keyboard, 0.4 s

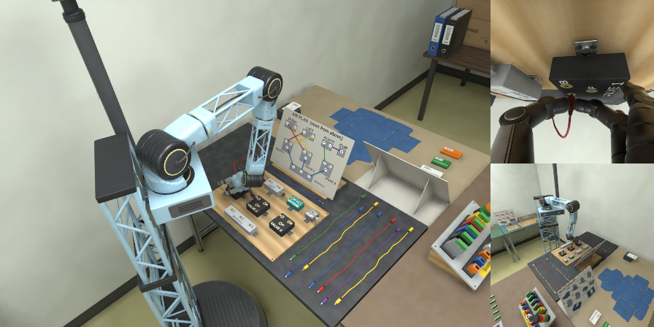R -191 1330 1386, -35 66 66, -87 2 -48, 5, tips 0 -16 158, 30 94 177, 0 12 160, -30 94 176. Camera 1393, -7 66 75, 99 11 0

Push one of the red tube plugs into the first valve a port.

> a1 r4 thumb 0 -14 8 middle 0 21 13
